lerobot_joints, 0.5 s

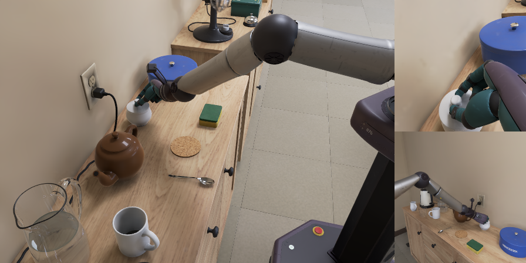R joints 34 79 -30 62 72 -11 36, 511 -627 90, 64 -40 -66, -53 -85 0, 6, tips 15 32 124, 16 61 126, 7 44 67, -9 40 59, -21 40 53. Torso joints 765. Camera 821 297 750, -39 -66 -64, -86 50 0
{"j1.pos": 34.2, "j2.pos": 79.1, "j3.pos": -30.5, "j4.pos": 62.1, "j5.pos": 71.8, "j6.pos": -11.0, "j7.pos": 35.8, "grip.pos": 6, "thumb_x.pos": 15.0, "thumb_y.pos": 31.6, "thumb_z.pos": 124.2, "index_x.pos": 16.1, "index_y.pos": 61.0, "index_z.pos": 125.5, "middle_x.pos": 6.5, "middle_y.pos": 43.8, "middle_z.pos": 66.9, "ring_x.pos": -9.4, "ring_y.pos": 39.9, "ring_z.pos": 58.8, "little_x.pos": -21.1, "little_y.pos": 40.0, "little_z.pos": 53.0, "t1.pos": 765.3}

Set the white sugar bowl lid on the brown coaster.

{"j1.pos": 33.4, "j2.pos": 70.9, "j3.pos": -27.2, "j4.pos": 71.4, "j5.pos": 63.5, "j6.pos": -13.5, "j7.pos": 39.8, "grip.pos": 0, "thumb_x.pos": 16.2, "thumb_y.pos": 42.5, "thumb_z.pos": 121.3, "index_x.pos": 17.5, "index_y.pos": 50.8, "index_z.pos": 122.4, "middle_x.pos": 6.6, "middle_y.pos": 44.3, "middle_z.pos": 63.5, "ring_x.pos": -10.4, "ring_y.pos": 41.7, "ring_z.pos": 56.4, "little_x.pos": -21.0, "little_y.pos": 40.8, "little_z.pos": 51.9, "t1.pos": 765.6}
